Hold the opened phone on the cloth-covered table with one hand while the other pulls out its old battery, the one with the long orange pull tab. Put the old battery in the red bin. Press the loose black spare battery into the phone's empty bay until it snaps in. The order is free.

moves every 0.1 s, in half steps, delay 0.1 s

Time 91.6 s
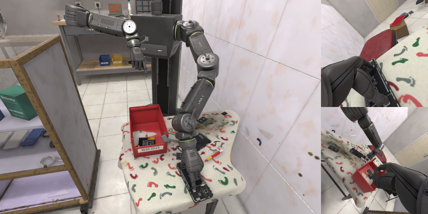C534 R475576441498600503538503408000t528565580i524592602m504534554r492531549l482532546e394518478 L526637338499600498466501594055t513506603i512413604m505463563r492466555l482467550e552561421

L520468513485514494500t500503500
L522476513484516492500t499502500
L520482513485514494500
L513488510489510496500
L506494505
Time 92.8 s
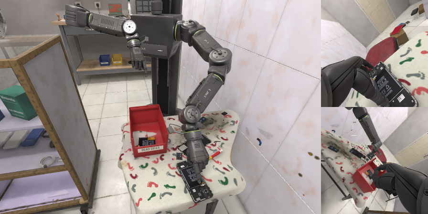C534 R475576441497600503538503408000t528565580i524592602m504534554r492531549l482532546e394518478 L531631340503599486477514596058t512509604i512413604m505463563r492466555l482467550e565557423

Lt549448486i507474484m498464542r497485536l498497519
Lt539428469i508470479m499426531r494444543l491472536
Lt503428460i507480483m499416499r494416518l487440525
Li504490490m499443480r495431493l486435501
Lt485478487i501497497m500484490r500467484l491464491
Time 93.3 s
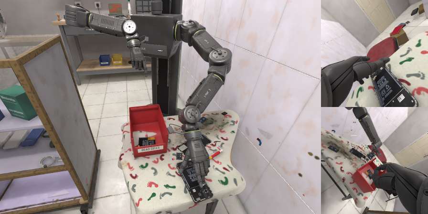C534 R475576441497600503538503408000t528565580i524592602m504534554r492531549l482532546e394518478 L531631340503599486477514596035t566437577i521383586m504395603r486416602l477440587e565557423

Lt492495498i498504504r500491492
Lt495507506i493527519m499531516r501509506l500501501
Lt491519510i492556523m500569505r503551513l502521509
Lt484531508i495563515m501578475r505578489l509554500
Lt475537499i499548503m502552458r505566462l512559476
